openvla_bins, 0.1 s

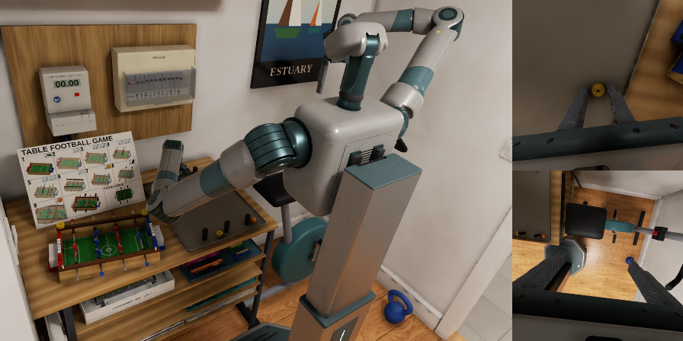R 312 -340 1598, -14 84 53, 81 -21 54, 128. L -356 133 1633, -13 83 54, -53 40 -75, 39. Base. Camera 1903, 14 -83 -53

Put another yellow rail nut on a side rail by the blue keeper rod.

128 128 128 128 128 128 255 128 129 129 128 128 128 79 128 128 128
